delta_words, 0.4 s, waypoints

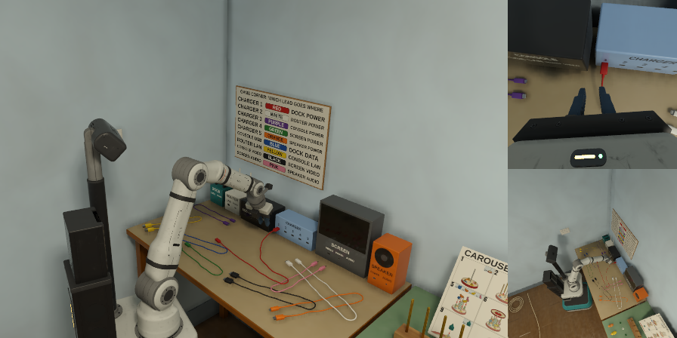R 74 885 1670, 24 90 37, 83 0 -55, 25. Base. Camera 970, 1 36 93, 100 -3 0

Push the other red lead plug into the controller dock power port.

R left 84 near 19 ccw 31 B500500500
